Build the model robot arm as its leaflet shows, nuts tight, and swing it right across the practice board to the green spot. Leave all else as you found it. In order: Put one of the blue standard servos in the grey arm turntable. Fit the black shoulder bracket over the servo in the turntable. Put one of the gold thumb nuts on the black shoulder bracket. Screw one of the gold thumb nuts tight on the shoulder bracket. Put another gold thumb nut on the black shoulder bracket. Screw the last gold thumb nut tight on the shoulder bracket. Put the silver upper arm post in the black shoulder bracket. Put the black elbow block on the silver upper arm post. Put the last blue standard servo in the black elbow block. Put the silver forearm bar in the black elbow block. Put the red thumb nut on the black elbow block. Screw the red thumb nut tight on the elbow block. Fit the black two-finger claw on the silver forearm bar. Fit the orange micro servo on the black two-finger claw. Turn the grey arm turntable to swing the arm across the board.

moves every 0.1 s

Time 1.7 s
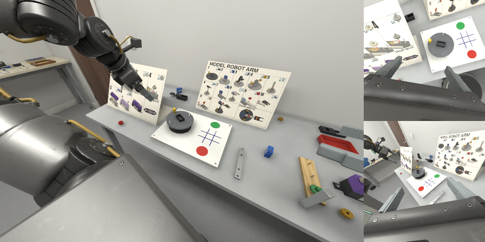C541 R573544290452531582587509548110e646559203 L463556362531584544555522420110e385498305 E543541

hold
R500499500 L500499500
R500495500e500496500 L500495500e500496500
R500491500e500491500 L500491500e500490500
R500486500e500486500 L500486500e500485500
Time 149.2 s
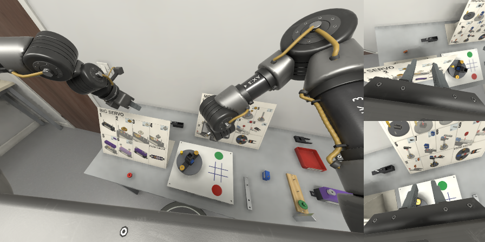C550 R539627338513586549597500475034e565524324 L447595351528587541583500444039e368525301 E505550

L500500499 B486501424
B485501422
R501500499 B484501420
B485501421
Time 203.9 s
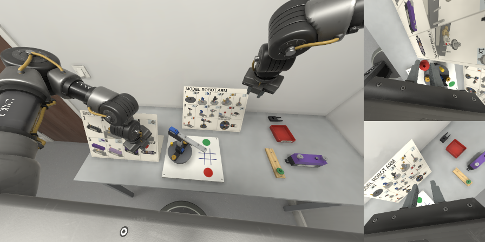C550 R578582358529587541582500443032e600493297 L455636324505597522559480578024e401542329 E505550

L535461510499473492500e532462504
L535462508498473493500
L536463506497473493500
L537467503495473494500
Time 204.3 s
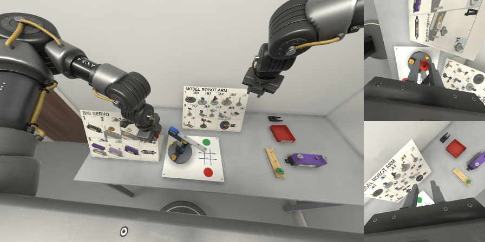C550 R578582358529587541582500443032e600492297 L472618328507597522517478596024e414526330 E505550

L537469502494473495500
L538474501493473496500
L539478499493473497500
L541484497492473500500e544481496
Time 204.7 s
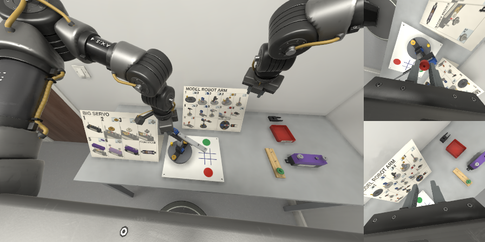C550 R578582358529587541582500443032e600493297 L488608328504599514477488597024e428517329 E505550

L541492496492475502500e549482494
L540502497492478503500e548496497
L534511497493483503500e541510500
L519516498496490502500
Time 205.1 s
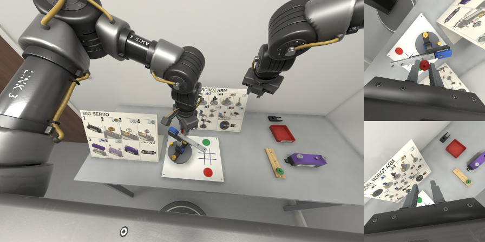C550 R578582358529587541582500443032e600493298 L503610327497600503450496587024e447515328 E505550

L505516499
L499510500
L498505500
L500503500
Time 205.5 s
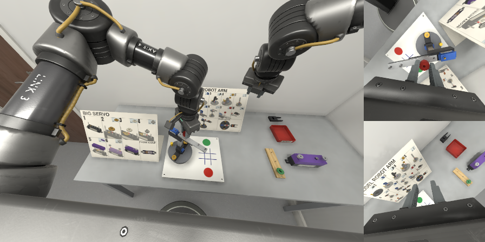C550 R578582358529587541582500443032e600493297 L504614327497600503449496586024e451519329 E505550

L501503500
hold
hold
hold
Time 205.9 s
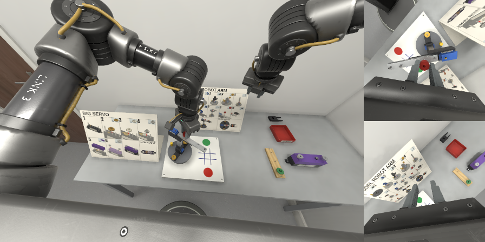C550 R578582358529587541582500443032e600493297 L504614326497600503449496586024e450519329 E505550

hold
hold
hold
hold
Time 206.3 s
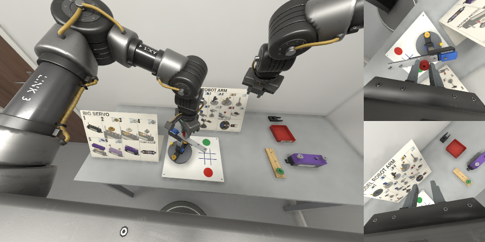C550 R578582358529587541582500443032e600493297 L504614327497600503449496586024e451519329 E505550

L500502500
L500503500
L500504500
L500503500
